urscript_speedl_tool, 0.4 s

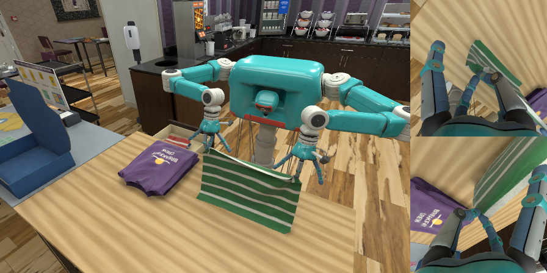R 1 545 748, -10 97 -20, -48 -22 -85, 0, tips 0 -4 121, 96 0 108, 0 8 122, -95 0 110. L 318 547 572, -11 97 -19, -48 -22 -85, 0, tips 0 5 123, 76 0 122, 0 -6 124, -81 0 120. Base. Camera 1590, -1 55 84, 100 2 0

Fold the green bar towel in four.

speedl(in_tool([-0.001, -0.096, 0.045, 0.07, 0.00, 0.00]), a=5) # right
rq_move(255) # right
set_thumb([0.000, 0.000, 0.000]) # right
set_index([0.000, 0.000, 0.000]) # right
set_middle([0.000, 0.000, 0.000]) # right
set_ring([0.000, 0.000, 0.000]) # right
speedl(in_tool([0.000, -0.096, 0.045, 0.07, 0.00, 0.00]), a=5) # left
rq_move(255) # left
set_thumb([0.000, 0.000, 0.000]) # left
set_index([0.000, 0.000, 0.000]) # left
set_middle([0.000, 0.000, 0.000]) # left
set_ring([0.000, 0.000, 0.000]) # left
set_base([0.000, 0.000, 0.000])
